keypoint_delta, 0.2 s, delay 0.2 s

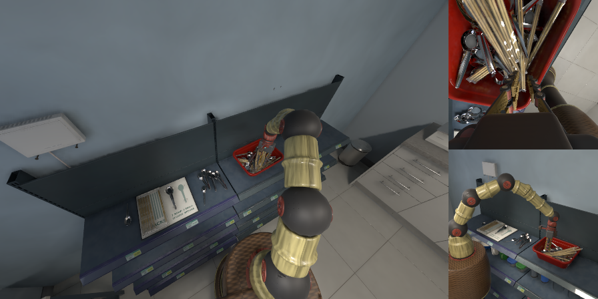R 260 837 618, -5 99 -13, 80 -4 -60, 21. Base. Camera 957, 0 75 66, 100 0 0

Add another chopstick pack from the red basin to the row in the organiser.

R503512499496498502495500501 B500500500
